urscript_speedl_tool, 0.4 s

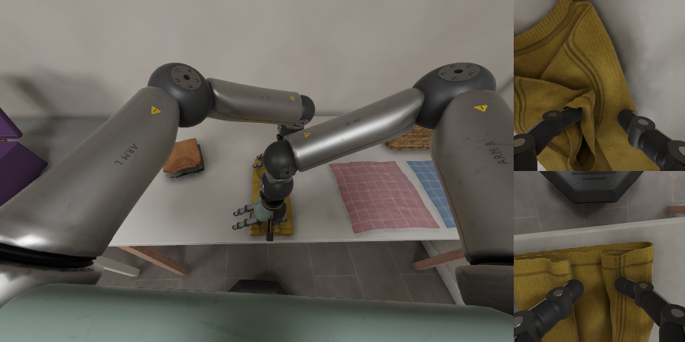R 32 579 232, -6 100 0, -100 -6 0, 29, tips 0 -25 145, 23 103 129, 0 22 147, -23 103 129. L 87 572 436, -5 100 3, 89 6 -46, 34, tips 0 27 145, 23 -103 129, 0 -25 146, -23 -97 134. Base. Camera 611, 0 79 61, 100 0 0

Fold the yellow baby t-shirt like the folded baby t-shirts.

speedl(in_tool([-0.001, -0.046, -0.007, 0.11, 0.00, -0.03]), a=5) # right
rq_move(194) # right
set_thumb([0.000, 0.000, 0.000]) # right
set_index([0.000, 0.000, 0.000]) # right
set_middle([0.000, 0.000, 0.000]) # right
set_ring([0.000, 0.000, 0.000]) # right
speedl(in_tool([0.000, 0.038, -0.010, -0.11, 0.01, -0.04]), a=5) # left
rq_move(186) # left
set_thumb([0.000, 0.000, 0.000]) # left
set_index([0.000, 0.000, 0.000]) # left
set_middle([0.000, 0.000, 0.000]) # left
set_ring([0.000, 0.001, 0.003]) # left
set_base([0.000, 0.000, 0.000])
